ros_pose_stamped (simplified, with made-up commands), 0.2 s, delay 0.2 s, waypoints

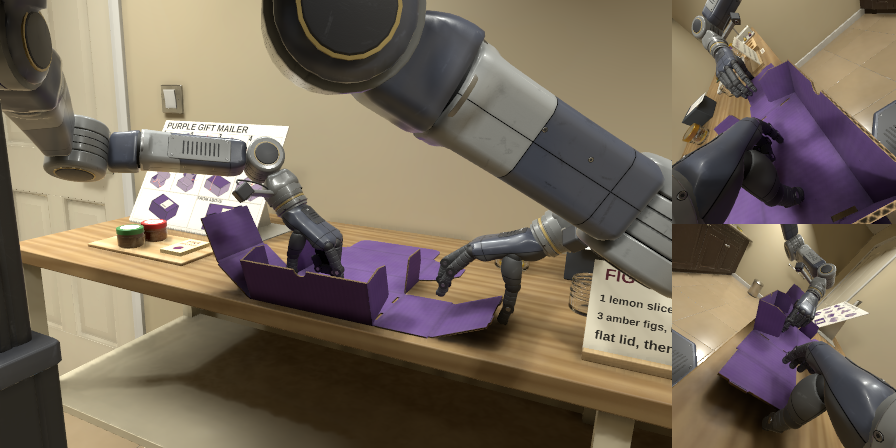R 495 -238 33, -1 28 -96, -2 96 28, 83, tips 15 -2 125, 21 96 126, 4 96 125, -13 96 122, -28 97 106. L 472 27 16, 0 0 -100, -2 100 0, 50, tips 15 -3 124, 15 -91 125, 6 -44 73, -10 -41 65, -21 -40 58. Base. Camera -258 -387 329, 86 45 -23, 46 -89 2
right_pose: {position: {x: 0.4945, y: -0.2381, z: 0.0326}, orientation: {x: 0.011, y: -0.990, z: -0.144, w: 0.004}}
right_gripper: {position: 0.0830}
right_thumb: {thumb_x: 0.0149, thumb_y: -0.0022, thumb_z: 0.1247}
right_index: {index_x: 0.0211, index_y: 0.0959, index_z: 0.1258}
right_middle: {middle_x: 0.0037, middle_y: 0.0957, middle_z: 0.1253}
right_ring: {ring_x: -0.0128, ring_y: 0.0961, ring_z: 0.1218}
right_little: {little_x: -0.0275, little_y: 0.0969, little_z: 0.1062}
left_pose: {position: {x: 0.4715, y: 0.0269, z: 0.0163}, orientation: {x: -0.011, y: 1.000, z: 0.000, w: 0.002}}
left_gripper: {position: 0.0497}
left_thumb: {thumb_x: 0.0152, thumb_y: -0.0028, thumb_z: 0.1243}
left_index: {index_x: 0.0149, index_y: -0.0915, index_z: 0.1250}
left_middle: {middle_x: 0.0061, middle_y: -0.0435, middle_z: 0.0730}
left_ring: {ring_x: -0.0100, ring_y: -0.0407, ring_z: 0.0646}
left_little: {little_x: -0.0211, little_y: -0.0397, little_z: 0.0584}
base: {forward: 0.0000, left: 0.0000, turn_left: 0.000}

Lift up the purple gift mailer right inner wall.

right_pose: {position: {x: 0.4946, y: -0.2047, z: 0.0558}, orientation: {x: -0.011, y: -0.991, z: -0.136, w: 0.002}}
right_gripper: {position: 0.0826}
right_thumb: {thumb_x: 0.0150, thumb_y: -0.0021, thumb_z: 0.1247}
right_index: {index_x: 0.0210, index_y: 0.0960, index_z: 0.1258}
right_middle: {middle_x: 0.0038, middle_y: 0.0959, middle_z: 0.1253}
right_ring: {ring_x: -0.0128, ring_y: 0.0963, ring_z: 0.1218}
right_little: {little_x: -0.0274, little_y: 0.0970, little_z: 0.1062}
left_pose: {position: {x: 0.4702, y: 0.0307, z: -0.0017}, orientation: {x: -0.009, y: 1.000, z: 0.013, w: 0.000}}
left_gripper: {position: 0.0520}
left_thumb: {thumb_x: 0.0149, thumb_y: -0.0022, thumb_z: 0.1245}
left_index: {index_x: 0.0154, index_y: -0.0918, index_z: 0.1255}
left_middle: {middle_x: 0.0061, middle_y: -0.0435, middle_z: 0.0727}
left_ring: {ring_x: -0.0101, ring_y: -0.0406, ring_z: 0.0633}
left_little: {little_x: -0.0211, little_y: -0.0397, little_z: 0.0581}
base: {forward: -0.0004, left: -0.0005, turn_left: 0.000}
